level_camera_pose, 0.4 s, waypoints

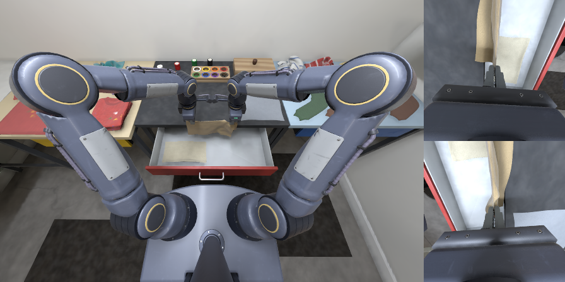R 96 545 421, 0 100 6, 1 -6 100, 2. L -94 545 423, 0 100 6, -1 6 -100, 2. Base. Head 0 60. Camera 1427, 0 87 50, 100 0 0
R524636355500600506501494600002 L477636356500600506499506400002 B500500500 E500500

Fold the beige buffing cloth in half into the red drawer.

R525636355500600506501494600000 L477636355500600506499506400000
